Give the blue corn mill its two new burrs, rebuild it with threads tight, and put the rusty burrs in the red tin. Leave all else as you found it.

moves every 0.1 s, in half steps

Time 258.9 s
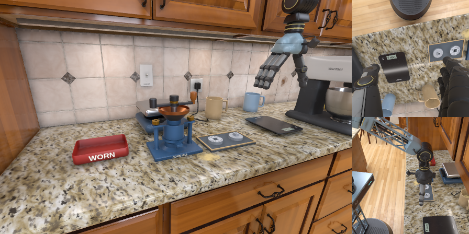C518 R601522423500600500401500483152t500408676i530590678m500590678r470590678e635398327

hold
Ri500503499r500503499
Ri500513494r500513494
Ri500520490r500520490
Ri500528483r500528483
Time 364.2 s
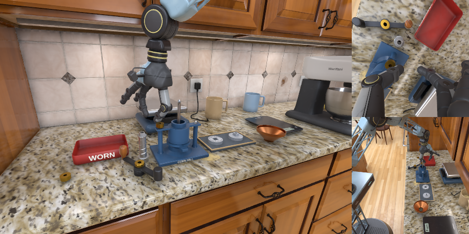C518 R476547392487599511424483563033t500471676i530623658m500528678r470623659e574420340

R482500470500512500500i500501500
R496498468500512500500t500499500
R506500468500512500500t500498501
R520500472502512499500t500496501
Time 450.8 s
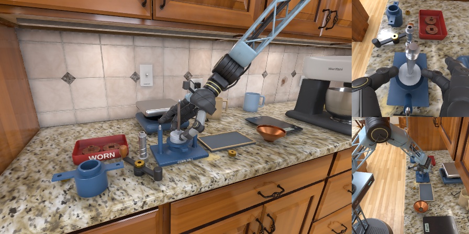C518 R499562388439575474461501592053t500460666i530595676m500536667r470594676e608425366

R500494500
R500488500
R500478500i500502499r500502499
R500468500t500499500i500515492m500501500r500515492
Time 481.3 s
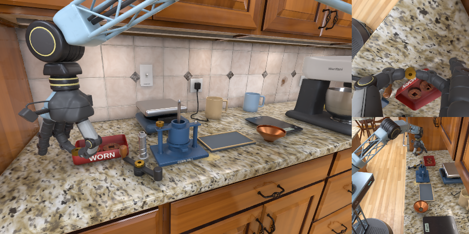C518 R432562355500600501408500540021t500477657i530604672m500521659r470605672e538454339

R573428535i500498501r500498501
R576430538i500496502m500491496r500499501
R578432537499502498500
R580434537499504498500
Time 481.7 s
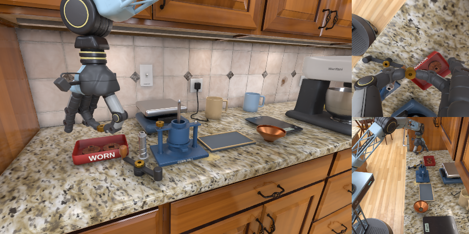C518 R446550362500600501409499541021t500477657i530600674m500521659r470605672e552438342

R580438539497504499500i500497501r500503498
R583440540497504499500
R585444541499504498500e574448507
R585446541i500497501
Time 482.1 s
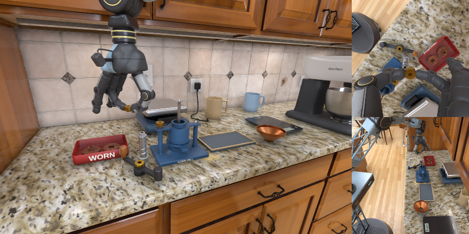C518 R465536371500600501410499544021t500477657i530597675m500521659r470605672e568425343

R588448542499504498500
R588454542
R590460544499504498500
R593466545
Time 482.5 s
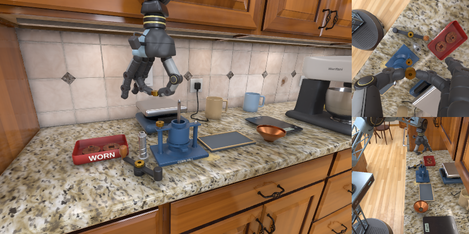C518 R484527380500600501411499546021t500477657i530595676m500521659r470605672e583416342

R595476546499504498500
R595488546
R590506544
R580524539499502498500
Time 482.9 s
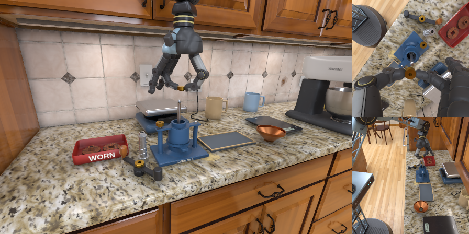C518 R503526389500600500412500547021t500477657i530595676m500521659r470605672e595409340

R568544534499504498500
R554564529
R540576518500502500500
R525578511
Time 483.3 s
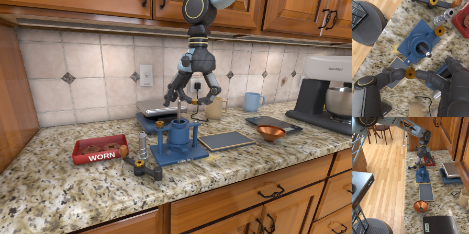C518 R513540395500600500413500549021t500477657i530595676m500521659r470605672e599410343

R512566504500502500500
R505552503e491518524
R503532501e497512516
hold
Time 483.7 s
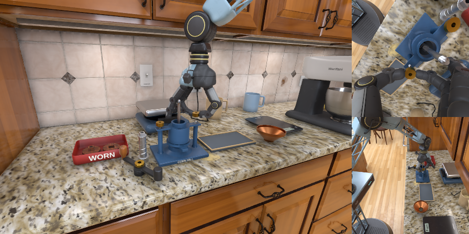C518 R515549395500600500413500550021t500477657i530595676m500521659r470605672e597414348

hold
hold
R500500500
Rt500507498i500501499m500488495r500504497
R501506497t500512495i500504498m500480490r500505497
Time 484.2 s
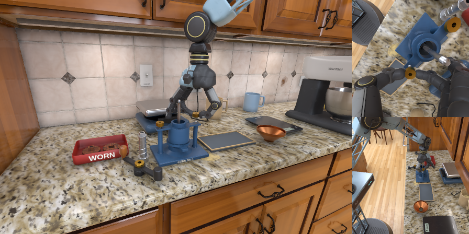C518 R514549395500600500413500550021t500477657i530595676m500521659r470605672e597414348

R503514495t500516492i500503499m500475485
R501518496i500501500r500504498
R499518498i500498501m500476487
R499514498t500514493i500497501m500477487
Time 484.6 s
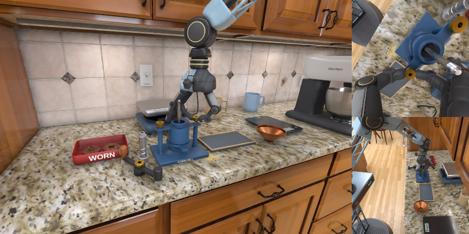C518 R515553394500600500413500550019t500478657i530597675m500520659r470608670e596415349

R500510500m500477488r500498501
Rt500513494m500478489r500496502
Rr500496503
Rm500479489r500495502
